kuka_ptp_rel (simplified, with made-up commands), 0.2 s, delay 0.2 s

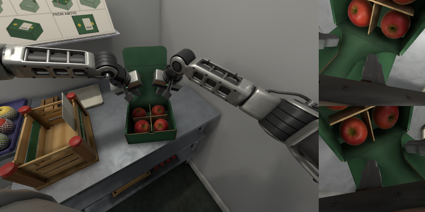R joints 71 4 -72 73 63 -69 49, 535 113 151, 28 43 -86, -31 89 34, 0. L joints 98 56 -110 113 -113 54 -91, 505 204 151, 48 -16 -86, -30 89 -34, 0. Torso joints 474. Base. Head 13 46. Camera 118 18 499, 68 15 -72, 22 -98 0

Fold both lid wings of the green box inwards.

R: PTP_REL {A1 0.00, A2 -0.01, A3 0.00, A4 -0.05, A5 0.02, A6 0.02, A7 -0.04}
R: GRIP(3.6)
